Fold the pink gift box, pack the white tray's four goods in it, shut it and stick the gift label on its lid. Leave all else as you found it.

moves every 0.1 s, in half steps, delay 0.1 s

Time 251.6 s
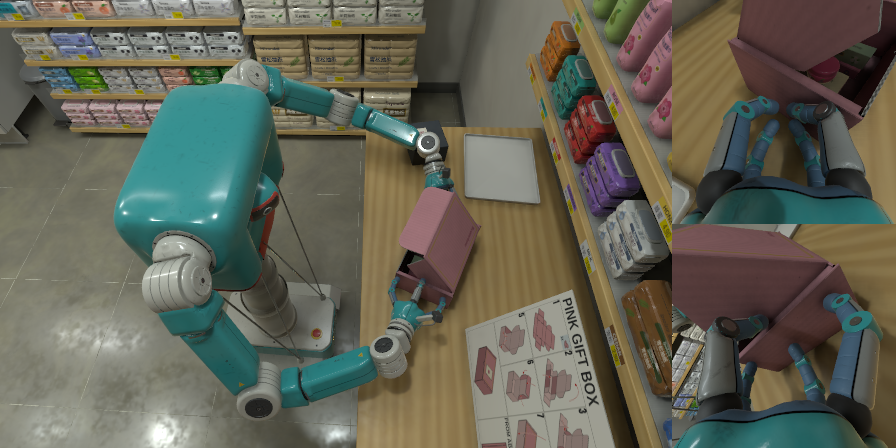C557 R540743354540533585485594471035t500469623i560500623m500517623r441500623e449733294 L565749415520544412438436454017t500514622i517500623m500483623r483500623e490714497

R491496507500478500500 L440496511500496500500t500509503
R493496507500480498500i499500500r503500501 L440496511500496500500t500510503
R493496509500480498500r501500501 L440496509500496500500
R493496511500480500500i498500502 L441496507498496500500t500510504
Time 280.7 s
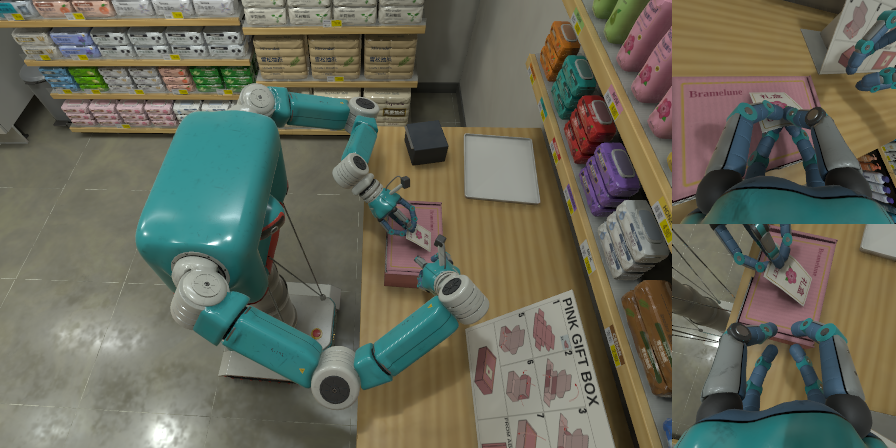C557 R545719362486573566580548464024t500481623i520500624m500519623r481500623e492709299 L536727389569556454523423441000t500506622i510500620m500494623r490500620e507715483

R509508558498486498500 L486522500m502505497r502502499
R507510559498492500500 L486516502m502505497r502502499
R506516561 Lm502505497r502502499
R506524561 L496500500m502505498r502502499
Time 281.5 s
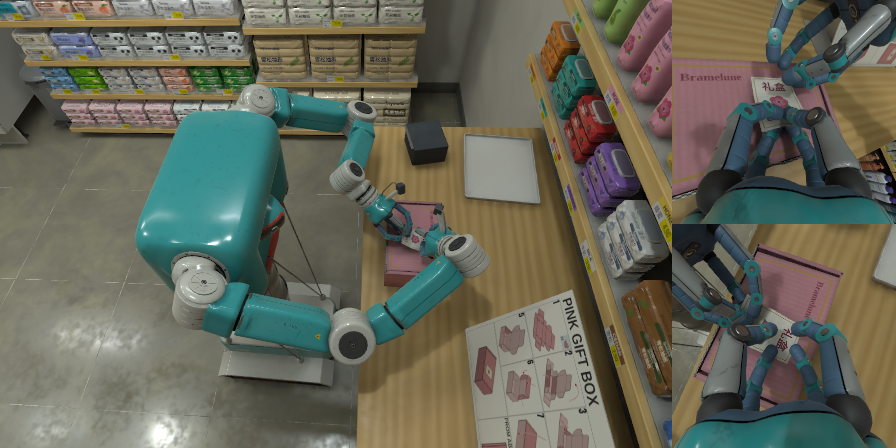C557 R548730385481574564582548469024t500481623i520500624m500519623r481500623e497709316 L534731389569556454523423441000t500506622i510500620m500494623r490500620e506718483

R497530510 Lt501495497m502505497r502502499
R497524506 Lt501495497m502505497r502502499
Lt501495497m502505497r502502499
Rm500502500 Lt501495497m502505497r502502499
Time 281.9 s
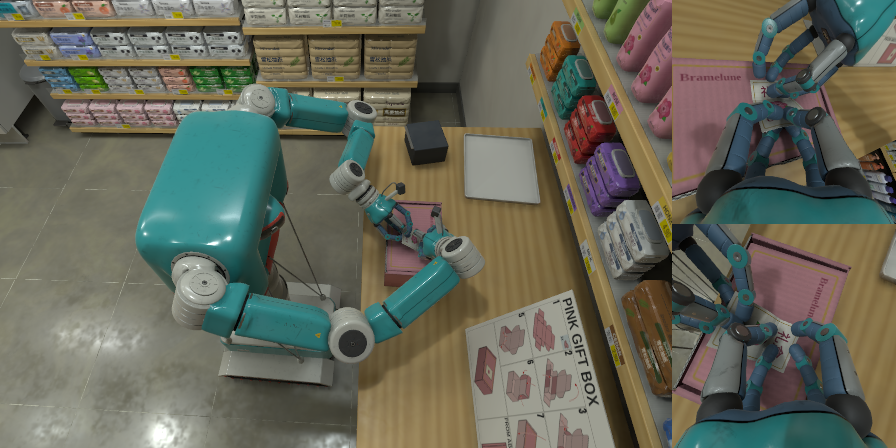C557 R548734387481574565583547469023t500481623i520500624m500517623r482500623e497711317 L534731389569556454523423441000t500506622i510500620m500493623r490500620e506718483

R496502500 Lt501495497m502506497r502502499
Rm500503501 Lt501495497m502505497r502502499
Rr498500501 Lt501495497m502505497r502502499
R498502500r497500501 Lt501495497m502505497r502502499
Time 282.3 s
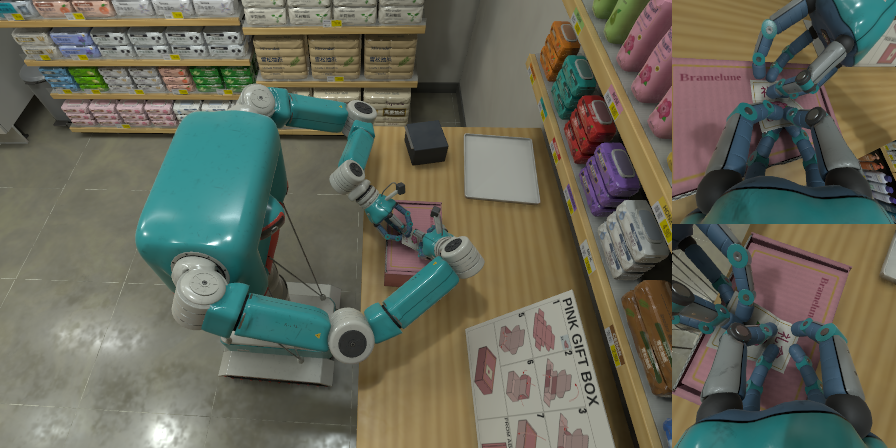C557 R548735387482574564583547469023t500481623i520500624m500517622r482500623e497712317 L534731389569556454523423441000t500506622i510500620m500493622r490500620e506718483

R498506500m500504502 Lt501495497m502506497r502502499
R498508500 Lm502506498r502502499
Rm500505502r496500502 Lm502506498r502502499
Lt501495497m502506497r502502499
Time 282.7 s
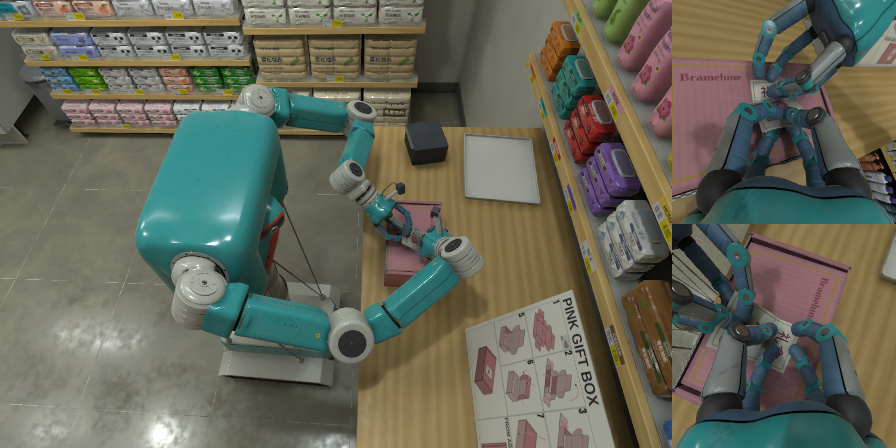C557 R548735387482574565583547469023t500481623i520500624m500517622r483500622e497712317 L534731389569556454523423441000t500506622i510500620m500494623r490500620e506718484

R498510500 L500498500t501495497m502505497r502502499
Rm500506503r495500502 Lt501495497m502505497r501502499
Rm500507503 Lt501495497m502505497r501502499
Rr494500503 Lt501495497m502505497r501502499
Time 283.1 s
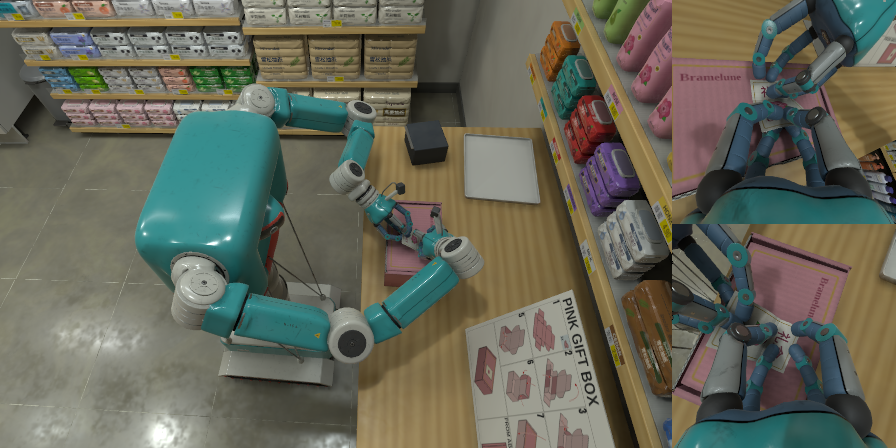C557 R548735387482574565583547469022t500481623i520500624m500517622r483500622e497712317 L534731389569556454523423441000t500506622i510500620m500494623r490500620e506718484

Rm500508503 Lt501495497m502505497r502502499
Lt501495497m502505497r502502499
Rm500509503r493500502 Lt500497499m501503499r501501500
Lt500499500i499500500m500501500r500501500
Rr492500502 Lt500501500i501500500m500499500r499500500
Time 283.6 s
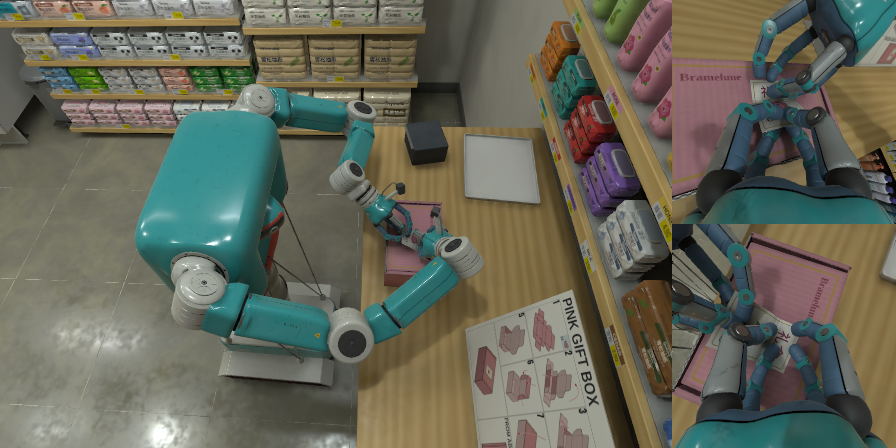C557 R548735387482574565583547469023t500481623i520500624m500517622r483500623e497712317 L534731389569556454523423441000t500506622i510500620m500493623r490500620e506718484

Rm500510504 Lt500503500i503500500m500497500r497500500
Rr492500503 Li502500500r497500500
Rm500511504r491500503 Li501500500
Li498500500m500498500r499500500
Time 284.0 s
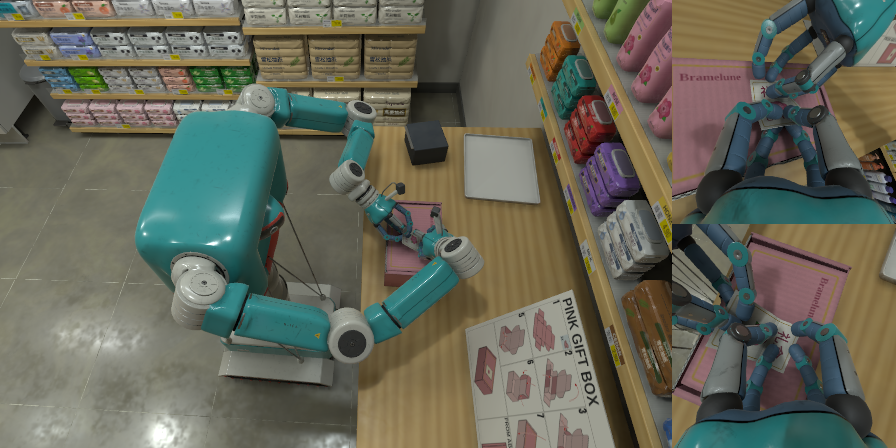C557 R548735387482574565583547469023t500481623i520500624m500517622r483500622e497712317 L534731389569556454523423441004t500509623i512500620m500492622r488500620e506718483

Rm500512504 Li496500500m500498500r502500500
Rr490500504 Lm500497501r505500500
Rm500513504
hold
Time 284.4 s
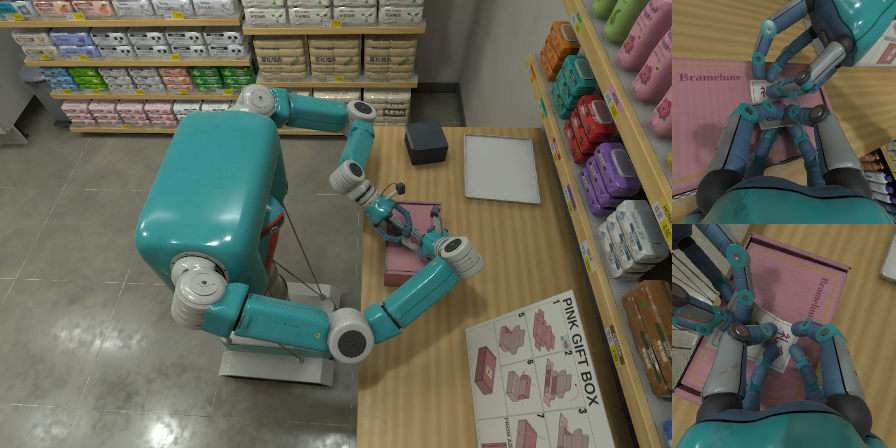C557 R548735387482574565583547469023t500481623i520500624m500517622r483500623e497712317 L534731389569556454523423441005t500509623i509500620m500491622r489500620e506718483

Rr489500503 Li498500499m500498500r503500499
Rm500514504
Rr488500503 Lm500500499r504500498
Li497500499m500501500
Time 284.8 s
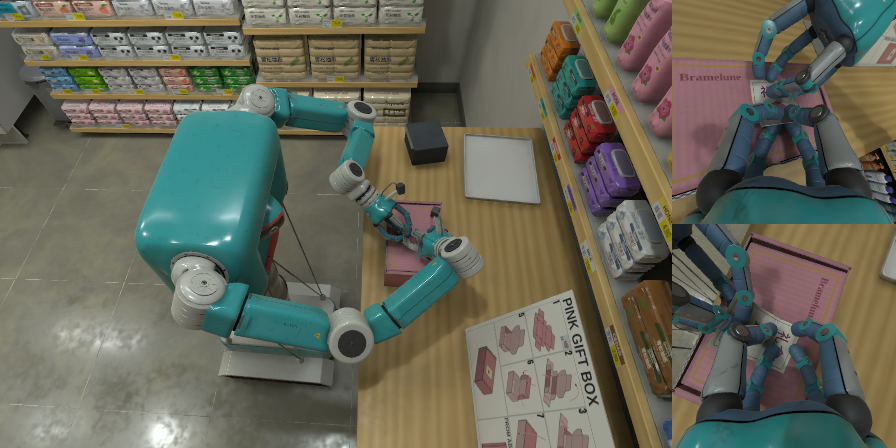C557 R548735387482574565583547469023t500481623i520500624m500517622r483500623e497712317 L534731389569556454523423441007t500509623i509500620m500489623r490500621e506718483

Rm500515505 Li497500498r505500497
Rr488500504 L502498500
Rm500516505r487500504 Li497500498r506500497
Rm500516504
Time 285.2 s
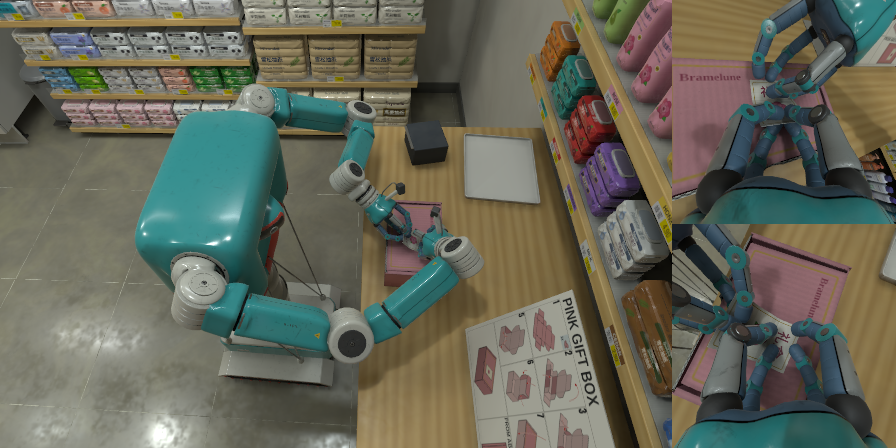C557 R548734387482574565583547469023t500481623i520500624m500518623r482500623e497712317 L534731389569556454523423441006t500509623i509500620m500490623r490500620e506718483

Lr506500497
Rm500516504 Li496500498
L494500503r507500497
Rm500516504 L485500504
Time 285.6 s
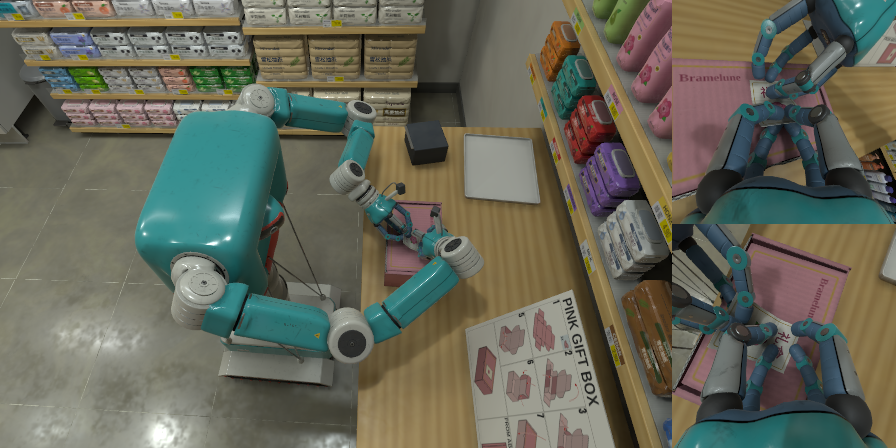C557 R548734387482574565583547470024t500481623i520500624m500518623r481500623e497711317 L534731389569556454523423441006t500509623i509500620m500490623r491500620e506718484

R498510500m500517504 L475496503r507500496
Rr487500504 L469490502r508500495
Rr488500503 L463482503r508500494
L461472505i495500497
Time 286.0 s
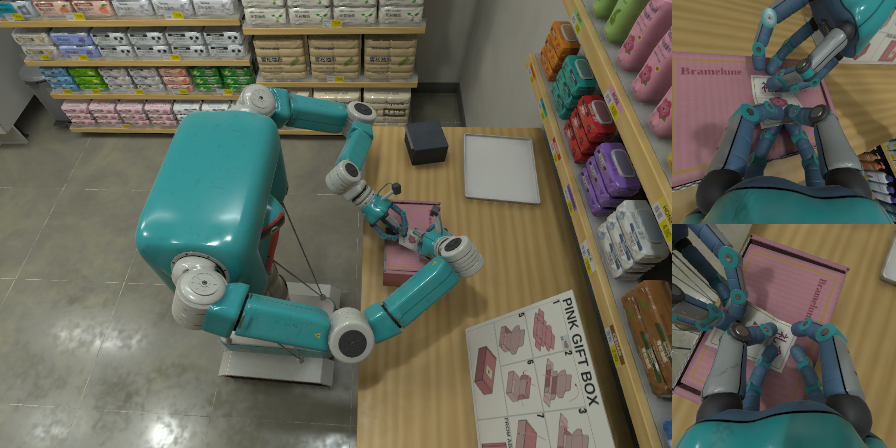C557 R547734387481574565583548470025t500481623i520500624m500520623r480500624e497711317 L530731390569556455523423440006t500509623i509500620m500490623r491500621e506719483

R500510496 L469460518r508500494
L481450536500502502500e507468527
Rm500514504r491500503 L501452571514514502500r506500496
L520458601532528502500t500500499r505500496
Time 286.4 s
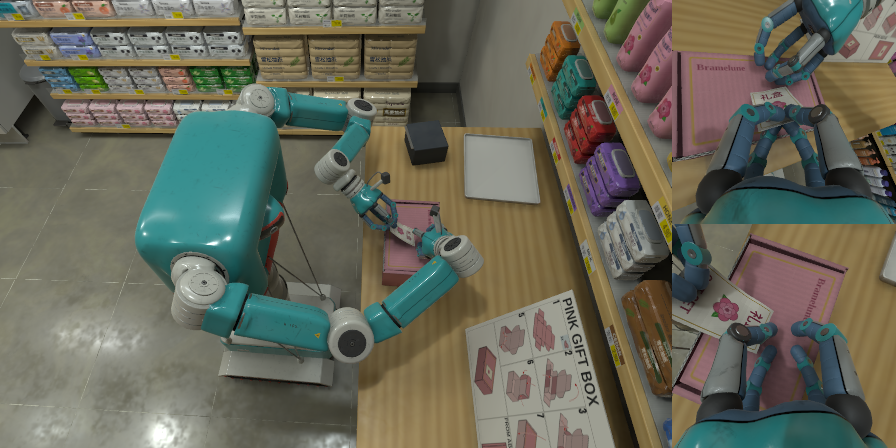C557 R547734387482574565583547470026t500481623i520500624m500520623r479500624e497712317 L525722396568557454522424439007t500510623i508500619m500490623r494500618e507712491

L531464623546540504500
Rm500513503r492500502 L533468625552548505500r505500497
L523476592540538505500r504500497
Rr493500502 L512488546520520502500r504500498
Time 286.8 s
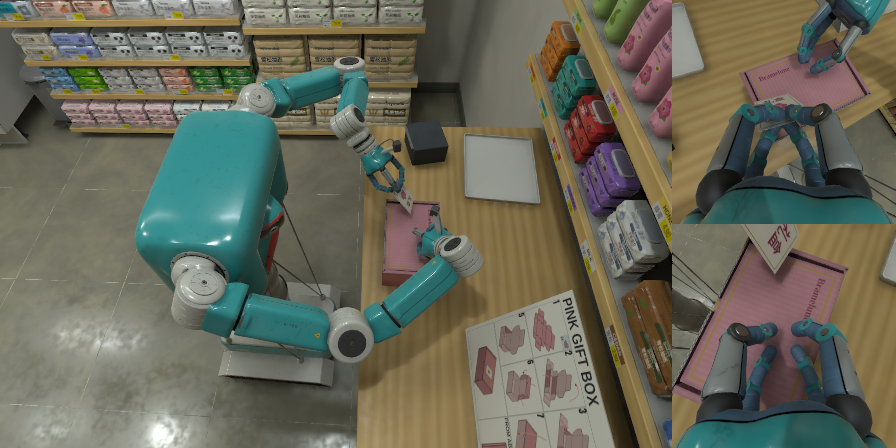C557 R547734387482574565583547470026t500481623i520500624m500520624r479500624e497712317 L531715422553573457501449414007t500510622i507500619m500490623r494500618e497692516

Rm500512503 L506496517508508501500
Rr494500502
hold
Li497500499r503500499
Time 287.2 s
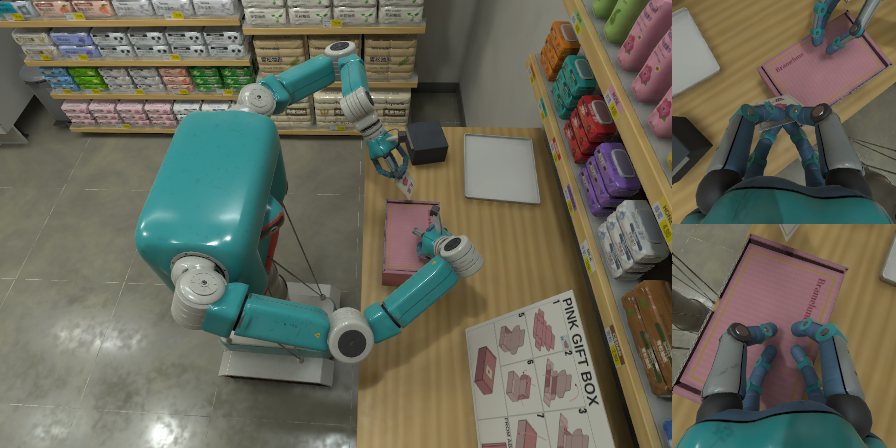C557 R547734387482574565583547470026t500481623i520500624m500520624r479500624e497712317 L532715426550576458496454411007t500510622i507500619m500490623r494500618e495691518

Rm500511503r495500502 Lt500499500m500501500
Rr495500501
hold
Rr496500501 L500500498r502500499
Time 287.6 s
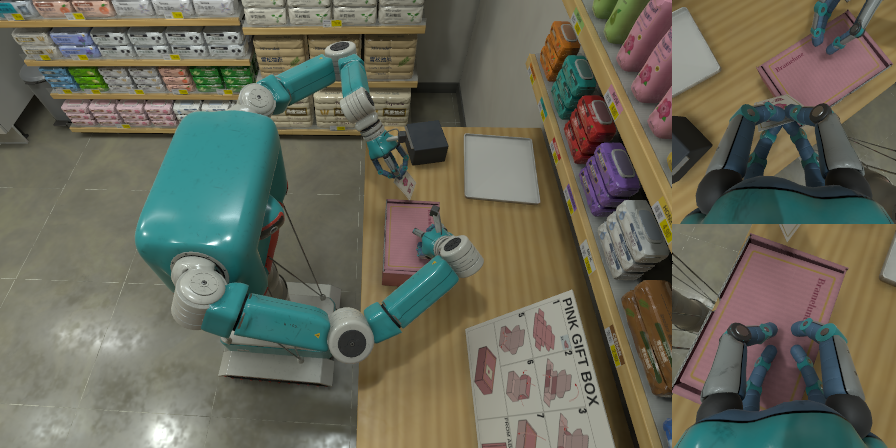C557 R547734387482574565583547470026t500481623i520500624m500520624r479500624e497712317 L532715426550576458496454411007t500510622i507500619m500490623r494500619e495691518

R500510496
Rm500510503r497500501 Lm500501499
hold
Rr498500501
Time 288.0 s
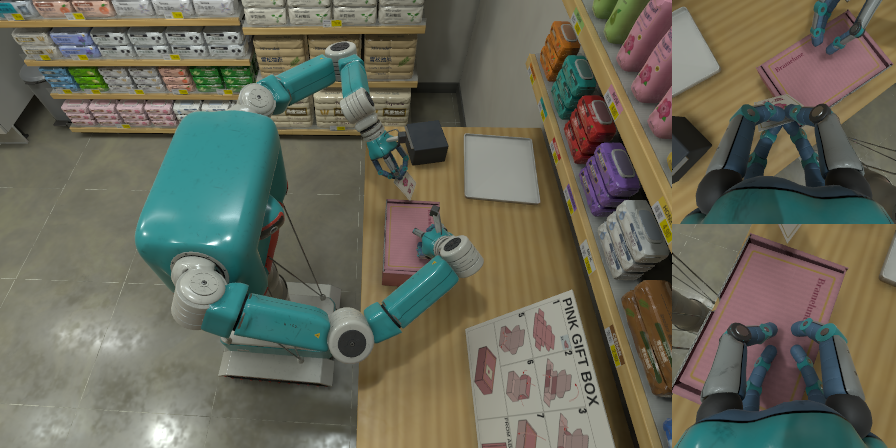C557 R547734387482574565583547470026t500481623i520500624m500520624r479500624e497712317 L532715426550576458496454411007t500510622i507500619m500490623r494500619e496691518

Rt500501500i498500500m500508503 Lr501500499
R500504496t500505500i494500500m500497501r505500500
R500494496m500495500r506500500
R499482496m500495499r507500499 L503498472492494497500i498500499r501500500
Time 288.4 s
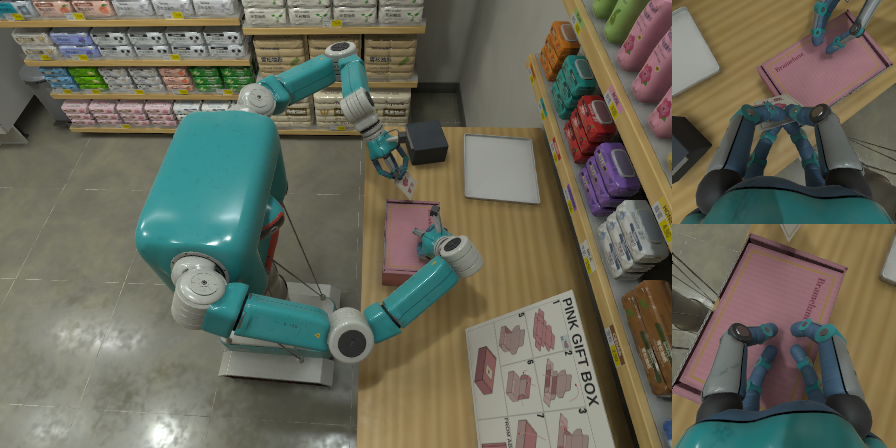C557 R548734387482574564583547469021t500484623i517500624m500518624r481500624e497711317 L532715426550576458496454411007t500510622i507500619m500490623r493500619e496691518

R497472496t500504498i494500497m500493497r507500497 L509496431481482492500
R497472494t500501499i499500499m500497499r502500499 L512496403473474489500
R499476490m500499500 L515498395473474489500t500499499
R498476482t500499501r499500501 L514504401479480491500
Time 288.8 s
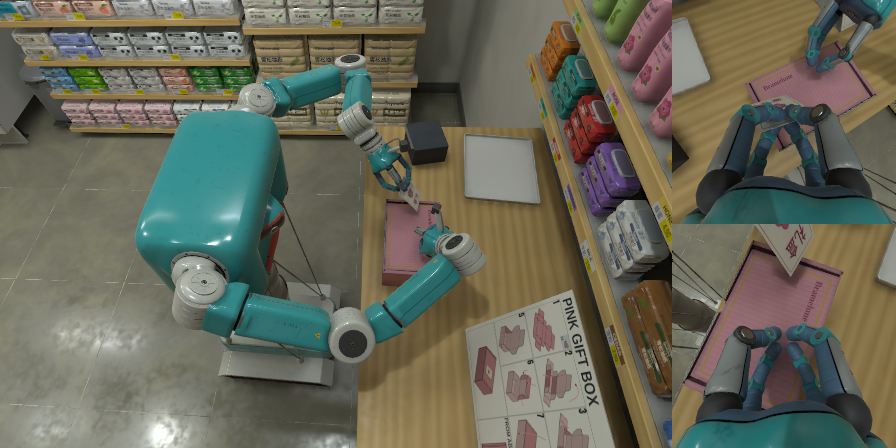C557 R548729386481574564582547469012t500487622i512500622m500513622r487500622e497709316 L535715410560567456505441419007t500510622i507500619m500490623r493500619e506699500

R494476471i501500501 L511510413485484494500
R492478455500498500500 L509512429489488495500i499500499
R491480440 L507510444491492495500r501500500
R493480431 L504508466
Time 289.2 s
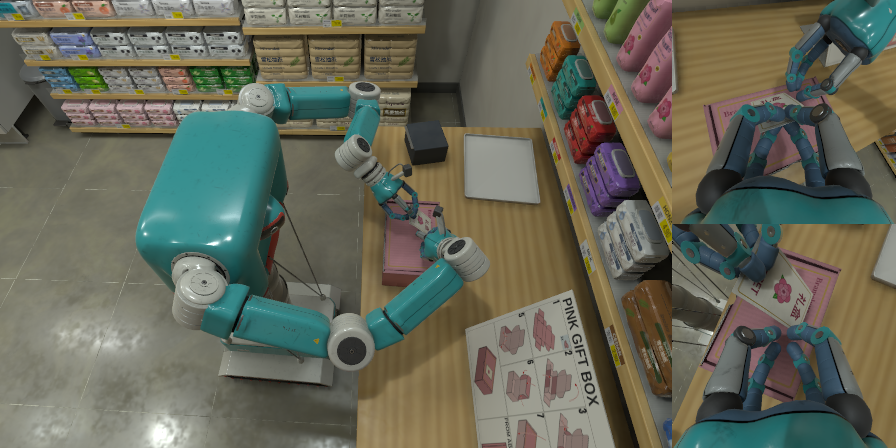C557 R547725377481574564583547470014t500486623i514500623m500514623r486500623e496708309 L538717392568559456511433427006t500510622i507500619m500490623r493500619e510705483

R491480424500498500500 L500504486
R493484443 L498498498498500500500
R495492475 Lr500500499
Lt500498500
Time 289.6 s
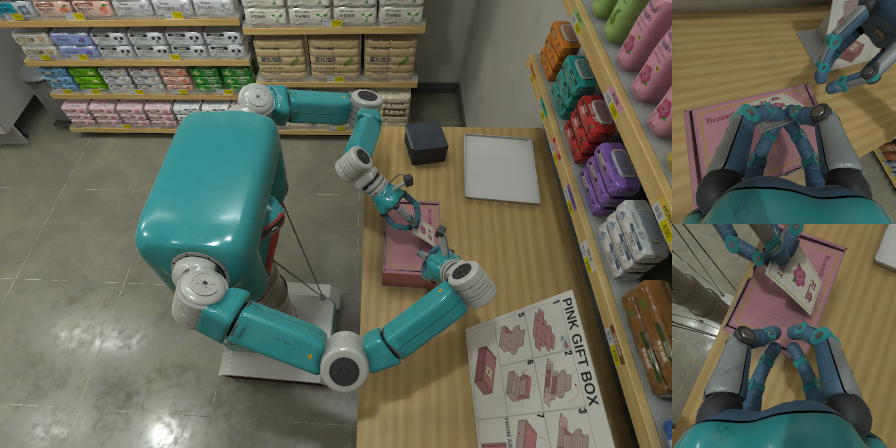C557 R546722364480574564583547470014t500486623i514500623m500514623r486500623e494707302 L538718388569557456512431428006t500510622i508500619m500490623r493500619e511706482

L498498500
hold
Li499500499
hold
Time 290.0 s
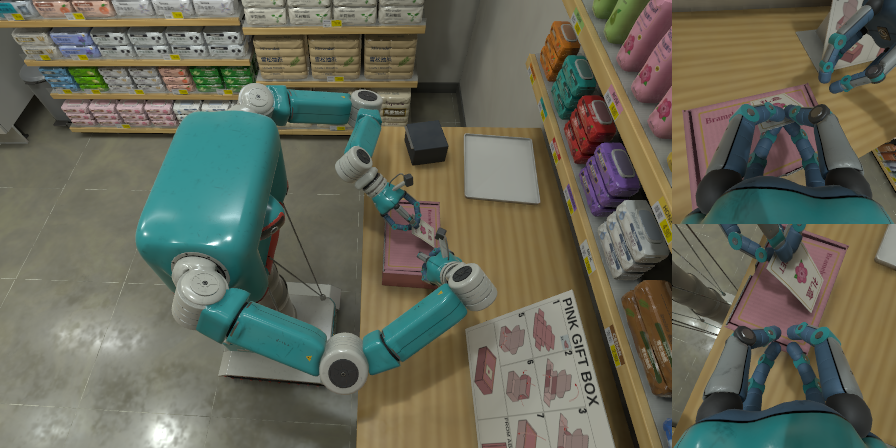C557 R546722364480574564583548470014t500486623i514500623m500514623r486500623e494707302 L538718388569557456512431428006t500509622i507500619m500490622r492500619e511706482

L498500502t500499499m500501500r501500500
R498498502 L494512501
R496498503 L490524501500502500500i499500500
R495498507 L488528500
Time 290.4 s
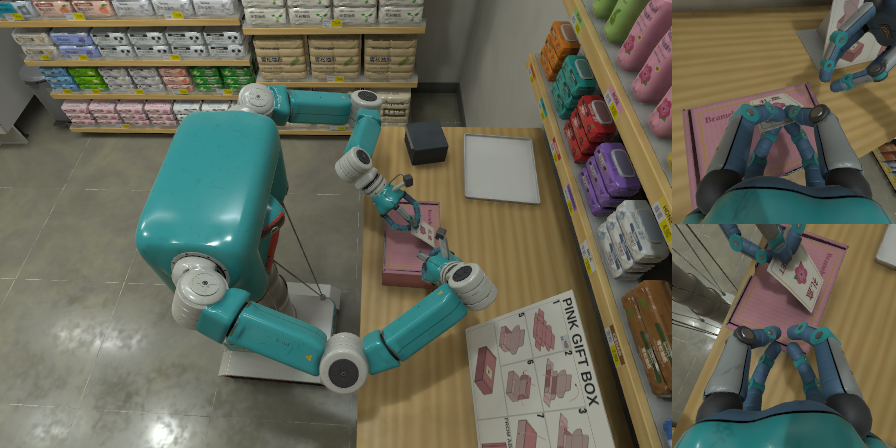C557 R545722364480574564583548470014t500486623i514500623m500514623r486500623e494707302 L538721388569558456511431428006t500509622i508500619m500490623r492500619e510708482

R497496512500502500500 L488528500
R498496516 L488526500
R498496518 L488526500
R498498520 L490524501
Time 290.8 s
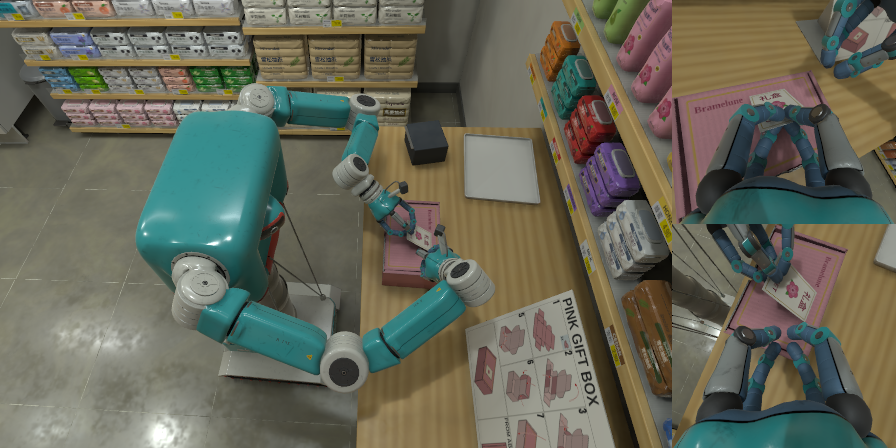C557 R545722367481574564583548470014t500486623i514500623m500514623r486500623e495707303 L535727389568557455511431428006t500509622i508500619m500490623r493500619e508713483

R499500524 L492520501t500499499
R501506538 L492512501
R504514551
R505524559
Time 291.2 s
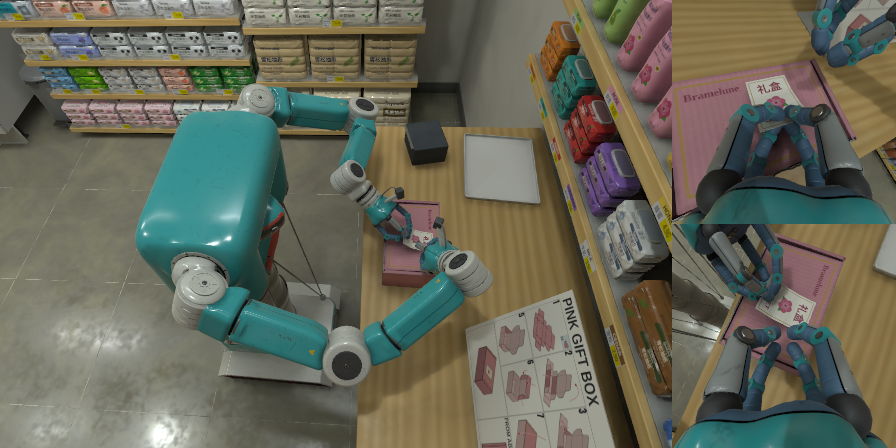C557 R546723374481574564583548470014t500486623i514500623m500514623r486500623e496707308 L534731389568557455511431428006t500509622i508500619m500490623r493500619e507715483

R505532559e506516545
R503534543
R499530524500502500500
R497528512
